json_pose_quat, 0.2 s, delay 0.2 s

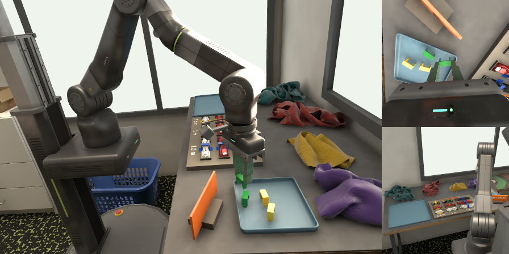R 570 -326 54, 0 0 -100, -46 89 0, 28. Base. Camera 510 -841 433, -10 90 -41, 99 6 -11
{"arm": {"position": [0.570, -0.326, 0.054], "rotation": [0.000, -0.236, 0.972, -0.001], "gripper": 0.028}, "base": [0.000, 0.000, 0.000]}

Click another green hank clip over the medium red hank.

{"arm": {"position": [0.563, -0.273, 0.084], "rotation": [0.000, -0.326, 0.945, 0.000], "gripper": 0.000}}
